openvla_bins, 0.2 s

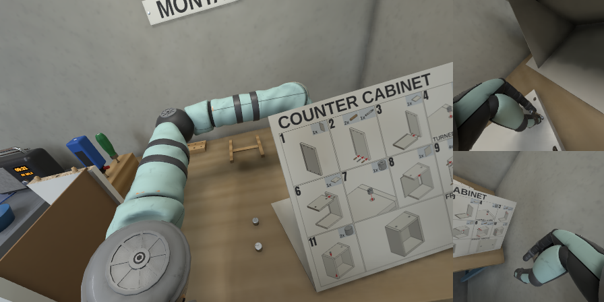R 309 -65 -20, 22 80 55, 70 -53 49, 9, tips 13 24 105, 13 55 106, 5 37 63. L 292 5 495, 25 83 50, -97 23 9, 0, tips 13 -30 105, 13 -47 106, 5 -37 61. Base. Head 56 26. Camera 388, -22 -80 -55

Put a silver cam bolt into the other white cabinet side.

128 128 128 128 128 128 28 128 128 128 128 128 128 128 128 128 129 129 129 128 129 128 1 128 128 128 128 128 128 128 128 128 128 128 128 128 128
